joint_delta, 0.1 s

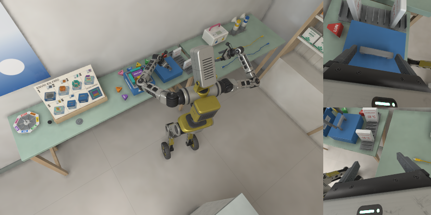R joints -13 75 37 113 -78 78 -22, 411 -371 236, 51 44 -74, 65 -76 0, 107. L joints 70 34 -71 82 -86 61 -36, 546 54 106, 16 -62 -77, -97 -24 -1, 110. Torso joints 435. Base. Camera -578 619 1509, 43 -22 -87, -32 -94 8

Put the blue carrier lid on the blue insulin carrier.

L498499499499499498499501 B500500500
